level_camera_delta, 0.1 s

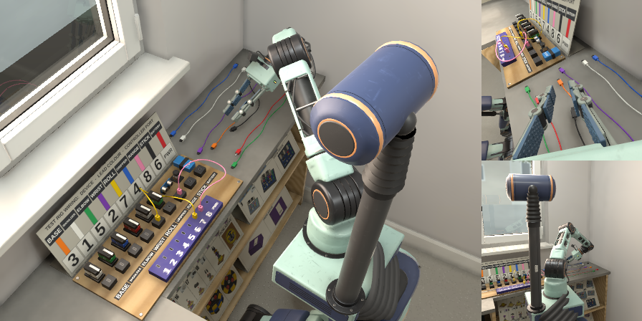R -21 1094 1191, -63 57 -52, -65 -3 76, 29. Base. Camera 1187, 0 74 67, 100 0 0

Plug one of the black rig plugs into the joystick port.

R512533522493501504500 B500500500
